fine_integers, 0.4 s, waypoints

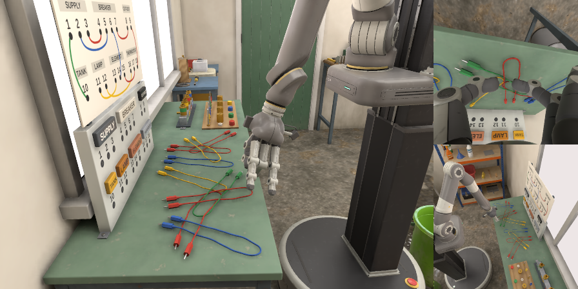R 491 209 64, 37 8 -93, -7 100 6, 21, tips 0 -23 157, 30 119 162, 0 21 160, -30 119 162. Camera 623 925 479, -5 -91 -41, -100 7 -4
49072,20868,6434,-821,27614,982,2091,0,-2341,15749,3034,11932,16171,0,2079,15988,-3034,11931,16172

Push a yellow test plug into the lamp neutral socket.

49107,20896,5953,-844,27569,973,2152,0,-2327,15759,3034,12539,15686,0,2180,16024,-3034,12537,15687
